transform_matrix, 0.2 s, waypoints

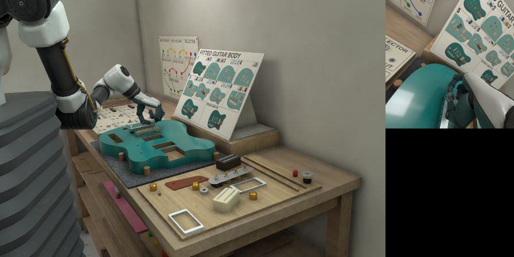R 521 -305 907, 0 0 -100, 35 -93 0, 6, tips 12 33 107, 24 63 108, 6 45 69, -10 42 62, -22 40 56. Base. Camera -728 -536 1272, 95 6 -30, 4 -100 -7
matrix: 0.935 0.355 0.000 0.521 0.355 -0.935 -0.001 -0.305 -0.001 0.001 -1.000 0.907; gripper: 0.006; thumb: 0.012 0.033 0.107; index: 0.024 0.063 0.108; middle: 0.006 0.045 0.069; ring: -0.010 0.042 0.062; little: -0.022 0.040 0.056
base: 0.000 0.000 0.000

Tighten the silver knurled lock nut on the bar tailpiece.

matrix: 0.935 0.354 -0.001 0.522 0.354 -0.935 -0.001 -0.306 -0.001 0.000 -1.000 0.906; gripper: 0.000; thumb: 0.019 0.037 0.104; index: 0.020 0.057 0.105; middle: 0.006 0.045 0.068; little: -0.021 0.040 0.056
